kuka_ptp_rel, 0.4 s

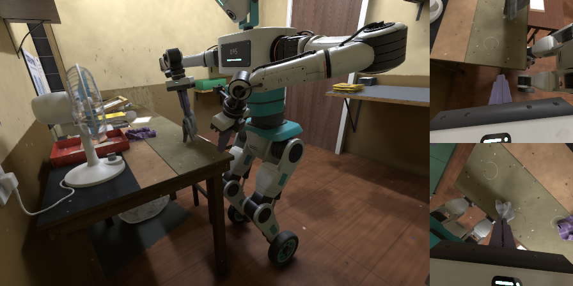R joints 85 45 -81 125 96 -93 47, 328 -137 900, -10 7 -99, 55 -83 -12, 3. L joints 87 72 -103 125 100 -56 -28, 350 182 837, -1 -47 -88, -96 -24 14, 0. Torso joints 319. Base. Camera 707 748 1134, -47 -80 -38, -85 53 -6

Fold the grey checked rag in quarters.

R: PTP_REL {A1 -1.07, A2 5.11, A3 0.53, A4 2.30, A5 2.28, A6 -0.01, A7 -15.59}
R: GRIP(3.4)
L: PTP_REL {A1 -0.39, A2 -0.15, A3 -0.28, A4 -0.19, A5 -0.38, A6 0.47, A7 -0.11}
L: GRIP(3.4)
SET_torso({t1 3.6})
